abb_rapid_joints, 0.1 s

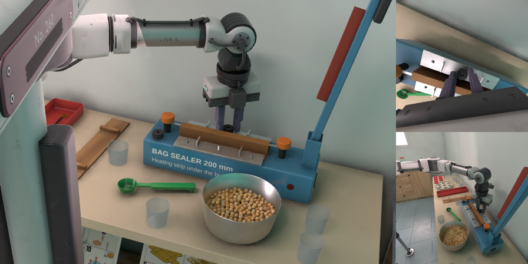R joints -1 88 90 77 -84 -87 -96, 741 -372 93, 8 -2 -100, 34 -94 5, 28. Torso joints 614. Base. Camera -300 -310 710, 85 0 -52, 4 -100 7
MoveAbsJ [-1.3,87.7,90.1,77.1,-83.5,-87.2,-96.1], vmax, fine, tool0;
g_MoveTo 28.2;
Set_torso [614.4];
Set_base [0.0,0.0,0.0];

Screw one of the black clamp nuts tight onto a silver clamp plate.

MoveAbsJ [-1.0,88.4,90.7,76.8,-84.4,-87.2,-106.1], vmax, fine, tool0;
g_MoveTo 11.2;
Set_torso [613.2];
Set_base [0.0,0.1,0.0];
